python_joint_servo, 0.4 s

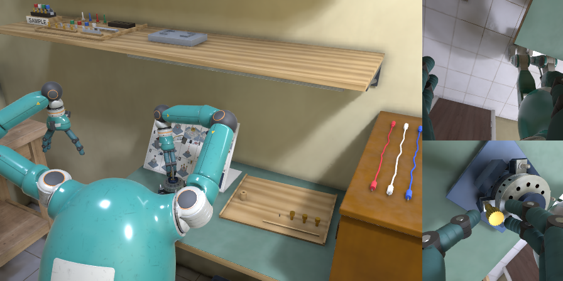R joints 144 43 -100 90 -49 93 39, 434 -41 978, -26 -16 -95, -83 -47 30, 27, tips 0 -23 145, 12 22 146, -12 21 146. L joints 127 109 -57 122 -51 115 -37, 320 341 1094, 0 0 -100, 0 -100 0, 126, tips 0 75 145, 12 -74 147, -12 -74 147. Torso joints 378. Camera -834 -500 1815, 86 20 -46, 22 -98 0
right.servo_j([2.515, 0.754, -1.737, 1.566, -0.854, 1.626, 0.686])
right.gripper.move(0.027)
right.move_thumb(0.000, -0.023, 0.145)
right.move_index(0.012, 0.022, 0.146)
right.move_middle(-0.012, 0.021, 0.146)
left.servo_j([2.215, 1.903, -0.989, 2.125, -0.898, 2.006, -0.653])
left.gripper.move(0.126)
left.move_thumb(0.000, 0.075, 0.145)
left.move_index(0.012, -0.074, 0.147)
left.move_middle(-0.012, -0.074, 0.147)
torso.move(0.378)

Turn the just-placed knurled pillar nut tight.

right.servo_j([2.393, 0.758, -1.561, 1.564, -0.950, 1.722, -0.167])
right.gripper.move(0.028)
right.move_thumb(0.000, -0.022, 0.145)
left.servo_j([2.212, 1.905, -0.991, 2.128, -0.900, 2.002, -0.655])
torso.move(0.379)
